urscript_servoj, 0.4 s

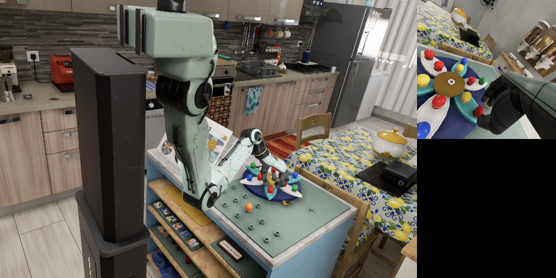R joints -20 13 103 -31 -90 47, 626 91 93, 4 -2 -100, 82 -57 5, 31, tips 19 30 149, 31 80 150, 8 81 150, -14 49 75. Torso joints 737. Base. Camera -307 -632 812, 55 72 -43, 82 -56 11
servoj([-0.3422, 0.2209, 1.7950, -0.5465, -1.5632, 0.8281])
rq_move(187)
set_thumb([0.019, 0.030, 0.149])
set_index([0.031, 0.080, 0.150])
set_middle([0.008, 0.081, 0.150])
set_ring([-0.014, 0.049, 0.075])
set_torso([0.737])
set_base([0.000, 0.000, 0.0000])

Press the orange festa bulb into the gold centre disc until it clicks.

servoj([-0.3950, 0.0915, 1.9886, -0.6166, -1.6936, 0.8981])
rq_move(181)
set_thumb([0.019, 0.029, 0.149])
set_index([0.031, 0.083, 0.150])
set_middle([0.008, 0.083, 0.150])
set_ring([-0.014, 0.048, 0.080])
